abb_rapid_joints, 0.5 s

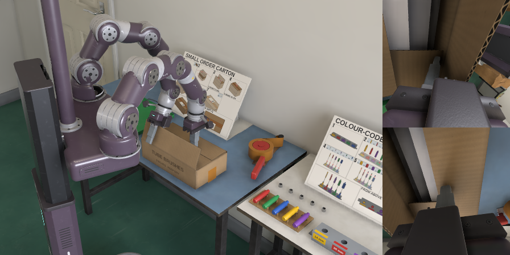R joints -33 52 38 55 1 38 -81, 438 61 871, -6 -3 -100, 91 40 -6, 0. L joints 2 33 62 73 15 43 -83, 290 155 872, -47 -19 -86, -79 -34 51, 27. Torso joints 811. Base. Camera -276 -1434 2014, 36 76 -54, 91 -42 0
T_ROB_R: MoveAbsJ [-33.2,51.9,38.5,54.8,0.9,38.4,-81.5], vmax, fine, tool0;
T_ROB_R: g_MoveTo 0.0;
T_ROB_L: MoveAbsJ [1.6,32.7,61.9,72.7,15.4,42.5,-82.7], vmax, fine, tool0;
T_ROB_L: g_MoveTo 27.0;
Set_torso [811.5];
Set_base [0.0,0.0,0.0];

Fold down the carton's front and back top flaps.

T_ROB_R: MoveAbsJ [-32.7,54.6,36.8,52.4,0.6,39.8,-81.2], vmax, fine, tool0;
T_ROB_L: MoveAbsJ [-0.6,23.5,60.7,77.3,13.4,39.9,-78.2], vmax, fine, tool0;
T_ROB_L: g_MoveTo 28.1;
Set_base [-0.1,0.0,0.0];
